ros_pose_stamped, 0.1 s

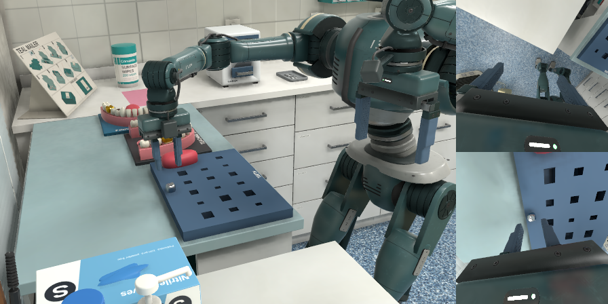R 588 -129 98, 0 0 -100, -99 11 0, 38. L 391 329 251, 0 0 -100, 0 -100 0, 110. Base. Camera 953 765 530, -47 -79 -40, -85 52 -3
right_pose: {position: {x: 0.5883, y: -0.1293, z: 0.0978}, orientation: {x: 0.668, y: -0.744, z: -0.002, w: 0.001}}
right_gripper: {position: 0.0377}
left_pose: {position: {x: 0.3912, y: 0.3290, z: 0.2512}, orientation: {x: 1.000, y: 0.001, z: 0.000, w: 0.000}}
left_gripper: {position: 0.1100}
base: {forward: 0.0000, left: 0.0000, turn_left: 0.000}

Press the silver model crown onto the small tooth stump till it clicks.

right_pose: {position: {x: 0.5891, y: -0.1268, z: 0.0883}, orientation: {x: 0.662, y: -0.750, z: -0.001, w: -0.003}}
left_pose: {position: {x: 0.3911, y: 0.3289, z: 0.2513}, orientation: {x: 1.000, y: 0.001, z: 0.000, w: 0.000}}
